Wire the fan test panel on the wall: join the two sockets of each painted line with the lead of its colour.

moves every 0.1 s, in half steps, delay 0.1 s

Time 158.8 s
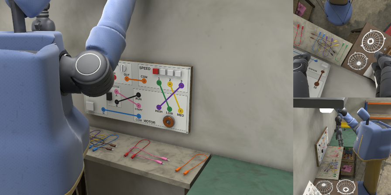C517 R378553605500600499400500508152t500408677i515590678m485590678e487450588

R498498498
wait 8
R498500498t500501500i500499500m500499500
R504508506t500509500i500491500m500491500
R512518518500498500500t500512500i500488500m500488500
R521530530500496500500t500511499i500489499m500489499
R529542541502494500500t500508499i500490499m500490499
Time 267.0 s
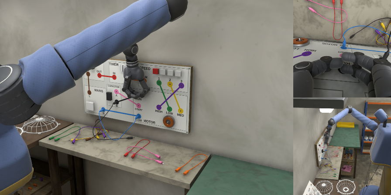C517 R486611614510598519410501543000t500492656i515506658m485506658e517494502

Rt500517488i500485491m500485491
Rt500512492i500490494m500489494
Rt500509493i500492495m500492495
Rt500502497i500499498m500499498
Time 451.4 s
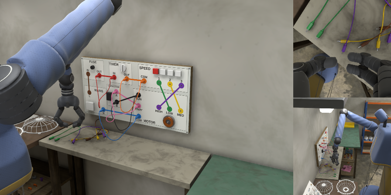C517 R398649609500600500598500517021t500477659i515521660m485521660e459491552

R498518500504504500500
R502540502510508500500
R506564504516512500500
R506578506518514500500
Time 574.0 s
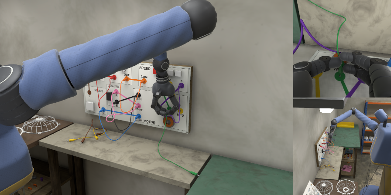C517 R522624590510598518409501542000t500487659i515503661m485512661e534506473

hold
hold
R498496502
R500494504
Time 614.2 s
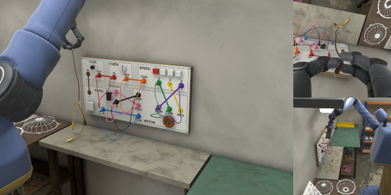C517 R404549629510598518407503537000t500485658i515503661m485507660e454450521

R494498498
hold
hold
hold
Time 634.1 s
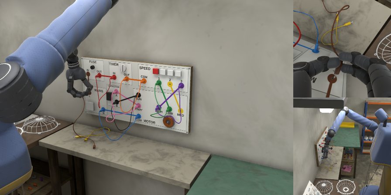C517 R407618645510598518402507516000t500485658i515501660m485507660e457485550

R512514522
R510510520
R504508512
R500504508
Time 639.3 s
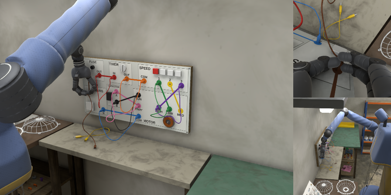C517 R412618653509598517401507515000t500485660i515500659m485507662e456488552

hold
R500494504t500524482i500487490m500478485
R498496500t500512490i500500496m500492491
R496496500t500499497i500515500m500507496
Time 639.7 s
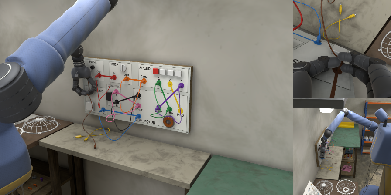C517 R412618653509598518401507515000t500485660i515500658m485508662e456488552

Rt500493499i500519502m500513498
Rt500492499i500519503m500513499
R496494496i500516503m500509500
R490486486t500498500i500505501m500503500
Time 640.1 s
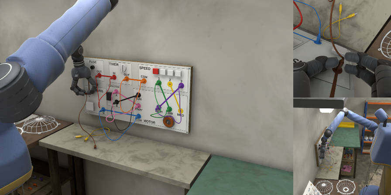C517 R412618653509598518401507515016t500479658i515517659m485518660e456488552

R485474472i500499500
R473472453t500501501m500499501e502474484
R463476437t500501500e504472482
R463482429496506502500i500499500e510482484
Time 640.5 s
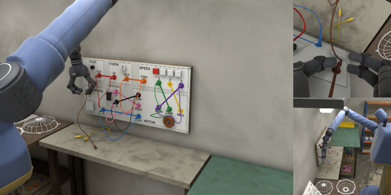C517 R409614647510598519401507515022t500477659i515522660m485521660e457483549

R473486427492516504500e516490486
R485486426488526508500e526498485
R493484424486534512500e536504483
R495482424484536514500
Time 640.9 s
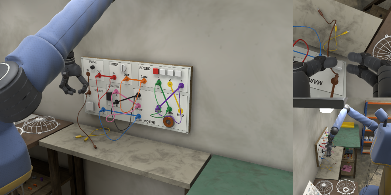C517 R404610631509599513404505526020t500478658i515521660m485521660e461479544

R497482426484534512500
R497486440488528510500
R497490458492522508500
R496494478494512506500
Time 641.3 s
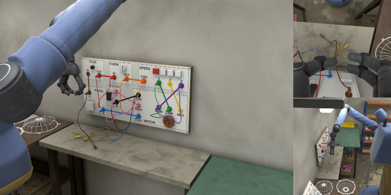C517 R403607615502600503412500548020t500478658i515521660m485521660e472480539

hold
hold
R496500496498488500500
R498502492500472498500e494492498
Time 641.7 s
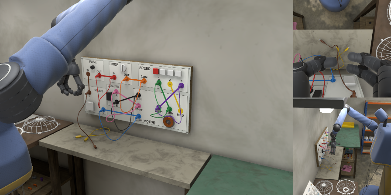C517 R403607613500600500415499553020t500478658i515521660m485521660e474481538

R500504486500456498500e494486494
R500506480500444500500e498486492
R500508476500428500500e498484490
R502510474500416500500e494480488
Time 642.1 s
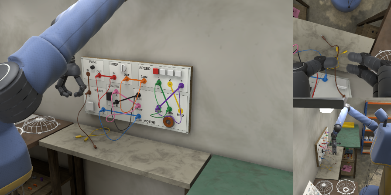C517 R404608610500600500403500524020t500478658i515521660m485521660e473478536

R503512472500410498500e492478488
R503512472500408498500e492478488
R501512470498408498500e490478488
R503514470498406498500e490480490
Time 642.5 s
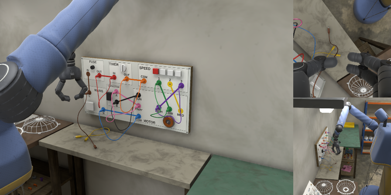C517 R405611604500600501410500457020t500478658i515521660m485521660e472472533

R502516474500406500500e492482490
R504520476500408500500e492486494
R508528480500408498500e490492500
R510536484500406498500e490498506
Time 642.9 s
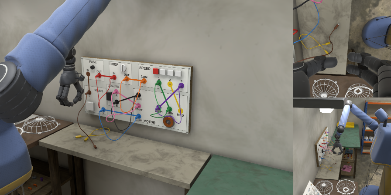C517 R406615598500600500460500408020t500478658i515521660m485521660e469467531

R510542488500406500500e488504510
R512546490500406500500e488506512
R514546490500406500500e486508514
R514546490500408498500
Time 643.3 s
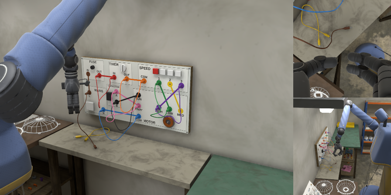C517 R409625595500600501531501405020t500478658i515521660m485521660e466467532

R512546490500408498500
R512546490500406500500e484512520
R514546492500406500500e480510520
R516548496500408498500e480516524
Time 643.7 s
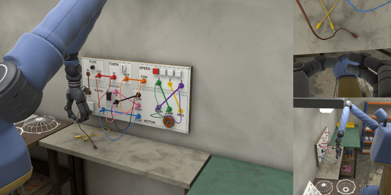C517 R413636593500600500586500449020t500478658i515521660m485521660e461468536

R526556506500410498500e483526530
R538560519500414500500e489534532
R543560529500428500500e523552528
R543554533500442500500e554572523
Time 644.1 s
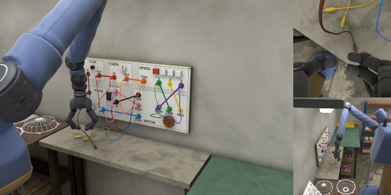C517 R419648595500600500599500515020t500478658i515521660m485521660e457473542

R537542527500458500500e558568515
R526528518502474498500e546554509
R510512510502486498500e528530505
hold
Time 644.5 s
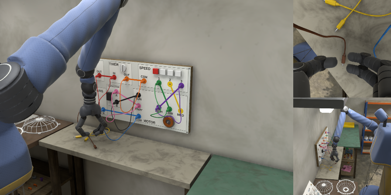C517 R428659601499600500588501548020t500478658i515521660m485521660e469487545

hold
hold
hold
hold
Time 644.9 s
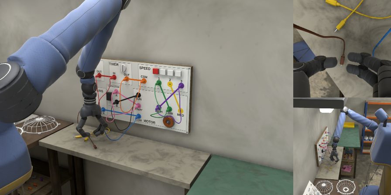C517 R428659601499600500587501549020t500478658i515521660m485521660e469487545

hold
R498498500
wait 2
R500512496e524528502
R502526492e546552503
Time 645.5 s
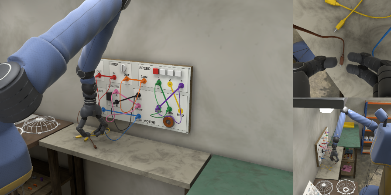C517 R428659602499600500587501549020t500478658i515521660m485521660e469487545

R506540490500498500500e558574503
R504546492e562586503
R500544492500498498500e554584503
R498536494e544572501
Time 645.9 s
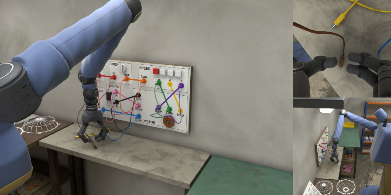C517 R429668600499600500587501550020t500478658i515521660m485521660e480501545

R498528496e530556501
R498518498e520540500
R498508500
hold
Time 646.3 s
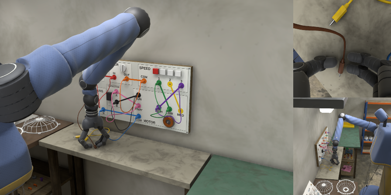C517 R429674599500600500586500550020t500478658i515521660m485520660e487513545

Rt500500501
Ri500500501
hold
R496502500
R494500502
R494502502m500501501
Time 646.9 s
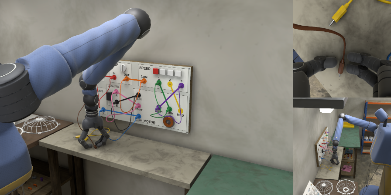C517 R430674599500600500586500550019t500478658i515521660m485520660e487513545

R496506500
Rt500499502
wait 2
Rt500504501i500495501m500496501
Ri500495500m500495500
Rt500504500i500495500
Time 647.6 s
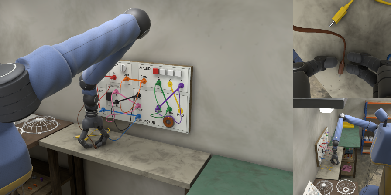C517 R429674600500600500586500550018t500479658i515520660m485520660e487513546

Rt500503500i500495500m500495500
Rm500496500
Rt500503501i500496501m500496501
Rt500498501i500496501m500501501
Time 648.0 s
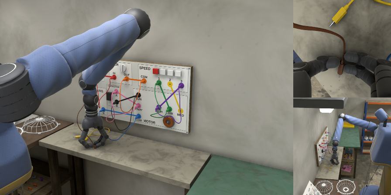C517 R429674600500600500586500550008t500484658i515513659m485514659e487513546

Ri500496501
Ri500495500
hold
Ri500495501
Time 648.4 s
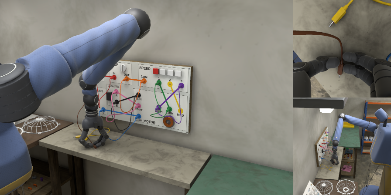C517 R429674600500600500586500550006t500483658i515509660m485514659e487513546

hold
Ri500496501
Rt500504499i500498499m500497499
Rt500513493i500491494m500490495
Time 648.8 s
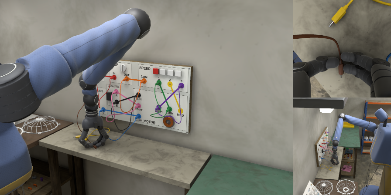C517 R429674600500600500586500550005t500482658i515506660m485514660e487513546

Rt500521487i500484489m500483490
R494494498t500522485i500483488m500481489
R488478496t500521486m500481490
R480454496500502500500t500519488i500485491m500481491
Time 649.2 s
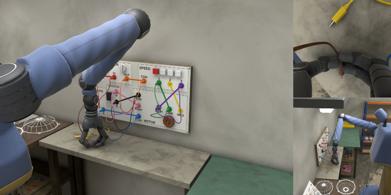C517 R429674600500600500586500550000t500487656i515502658m485513658e487513546

R472430495500506500500t500517490i500487493m500483493
R464410497500512500500t500514492i500489494m500485494
R458394503500518500500t500512494i500491495m500488495
R454384509500526500500t500514492i500490494m500486494e482436482
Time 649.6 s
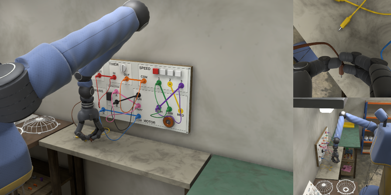C517 R424660599500600500589500546000t500487658i515502659m485513660e486504543

R452380513500532500500t500517490i500488492m500484492e476436484
R452380517498538500500t500519487i500486490m500481490e476440484
R454380517498542502500t500521485i500484488m500479488e476446484
R454382519498554502500t500523483i500482487m500478487
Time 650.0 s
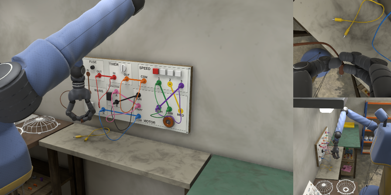C517 R414634602500600501597500524000t500487658i515502659m485513660e481489539

R454384521498570500500m500478487
R458396523496584500500
R464410523496592502500i500482487
R470420521496594504500e492494502
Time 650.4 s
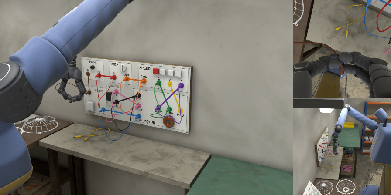C517 R405609606500600499596500472000t500488658i515502659m485513660e476480536

R472422521498594504500e492496502
R472426521498596504500e494502504
R474436521498596504500
R480448522498594504500
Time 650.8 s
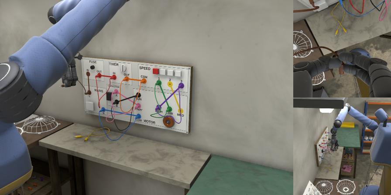C517 R399592611496600499553501415000t500488658i515502659m485513660e475478535

R486462520500594506500
R494474518502596506500e520524504
R500482516502596506500e520524504
R498488516502594506500e518528506
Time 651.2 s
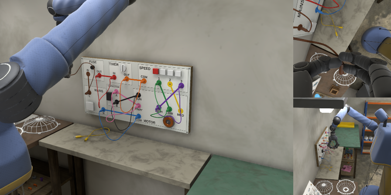C517 R396583616492600502483501402000t500488658i515502659m485513660e478482536

R496490516504594504500e512526508
R498490516504594504500e508522508
R498490518506594504500e504520510
R502494520504592508500e500500500
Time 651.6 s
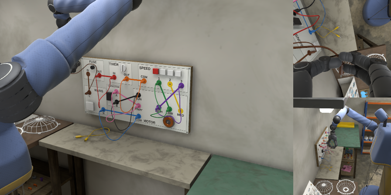C517 R396581621494599511416501445000t500488658i515502659m485513660e481488538

R506500522504588516500e514502490
R511508528506584526500e538516481
R521518538511582536500e567540471
R529524549515572536500e579564473
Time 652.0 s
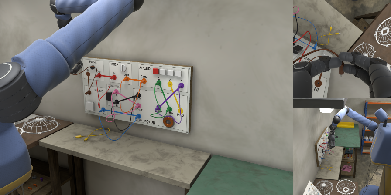C517 R398581626491598518400490501000t500488658i515502659m485512660e484488536

R535528559515552528500e564572487
R533526561512532518500e540558497
R521518548506516508500
R511510530504504502500
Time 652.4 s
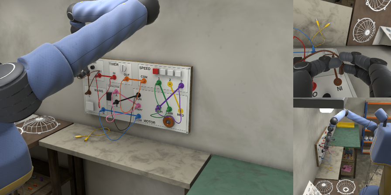C517 R405587639481593532414468539000t500488658i515502659m485512660e496500533

R504502512t500523484i500483488
R502500502t500520487i500485490m500481490
Rt500517489i500487492m500483491
Rt500514491i500490493m500486493
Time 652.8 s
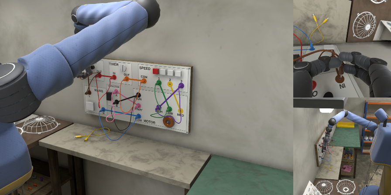C517 R407589643480592534415467540000t500488658i515502659m485513660e496502533

Rt500511493i500492495m500488494
hold
R494498500
hold
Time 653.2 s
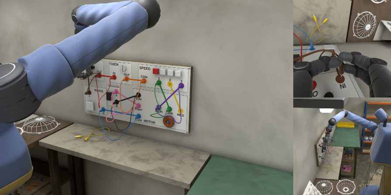C517 R407589643480592534415467540000t500487659i515502660m485513661e496502533

hold
R496496498
hold
hold
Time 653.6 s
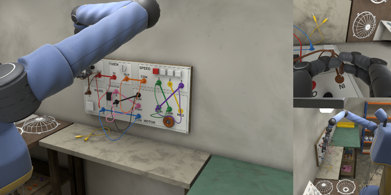C517 R407589643480592534415467540000t500487659i515502660m485513661e496502533

R484490490496490494500
R468480479490478486500
R453470471486468480500t500513492i500491494m500486493
R443464465486462476500
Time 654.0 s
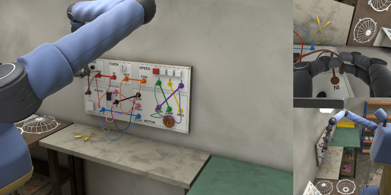C517 R403586640483595528409474531000t500487659i515502660m485513661e492498535

R441462463487460474500t500515490i500489493m500484492e402416522
R443464463489460472500t500517488i500487491m500482490e388396510
R451468469490466476500t500520487i500485490m500481489e400414504
R462476475494474482500
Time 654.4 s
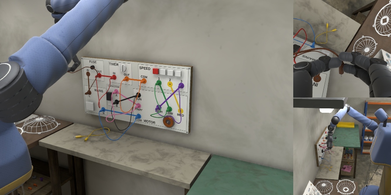C517 R391579632496599516400495503000t500487659i515502660m485513661e471479539

R482488486496486490500t500517488i500487491m500483490
R494496496498496496500t500514491i500490493m500485492
Rt500512493i500492495m500487494
hold
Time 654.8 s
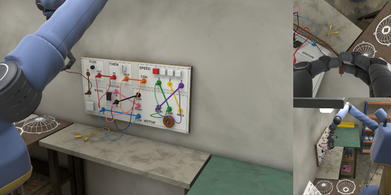C517 R388577629501599514400502494000t500487659i515502660m485513661e462472539

hold
hold
R496496498
R496496498
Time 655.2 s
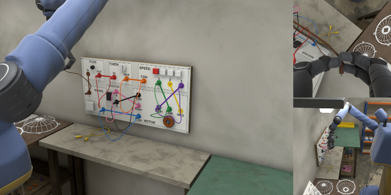C517 R388577629501599514400502495000t500487659i515502660m485513662e462472539

hold
hold
hold
R504504506502510504500
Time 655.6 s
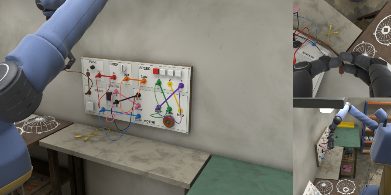C517 R388576629501599514400502495000t500487659i515502660m485513662e462472539

R514510512502522510500
R524516518504532514500
R528520521506540518500
R530520523508542520500t500513491i500491494m500486492
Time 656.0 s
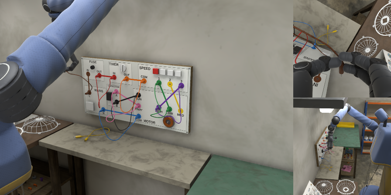C517 R392579632496599516401493514000t500487659i515502660m485513662e468477539

R532522525508542520500t500516490i500489493m500484491
R535524527512538520500t500518487i500487491m500482489e568554485
R539524527514534520500t500520485i500485489m500480488e572554479
R542522525514526518500t500522484i500484489m500479487e570556477
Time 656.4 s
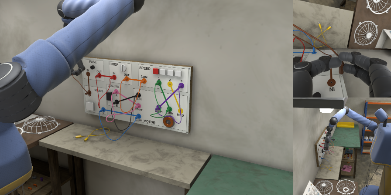C517 R400585639487596526412477542000t500487659i515502660m485512661e482488537

R538520523514518516500t500524482i500482487m500477486e562554477
R520512514508510510500
Rt500522484i500484489m500480488
R494496500t500519487i500487491m500482490
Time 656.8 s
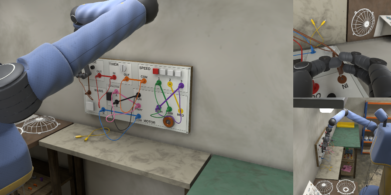C517 R407589643481592534421465550000t500488659i515501659m485512661e494498533

Rt500515490i500489493m500485492
Rt500512492i500492495m500488493
hold
R500500500
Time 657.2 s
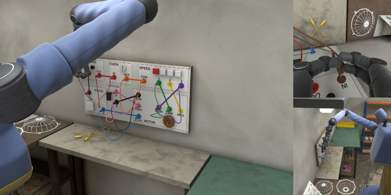C517 R407588643481592534421465550000t500487659i515501660m485512661e494498533

R500500500
hold
hold
R500500508502498500500
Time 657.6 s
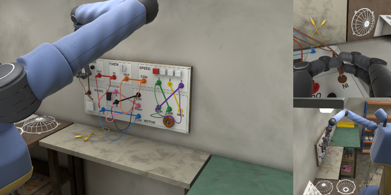C517 R407589643481592534421465550000t500487659i515501660m485512661e494498533

R502502516
R504506520500498498500
R504506522500498498500
R502506520
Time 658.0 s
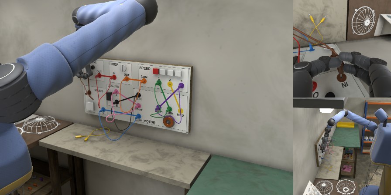C517 R408590647481592534420465548000t500487659i515501660m485512661e494499534

R500506512
R500504510502500500500
R500502508
R500502506
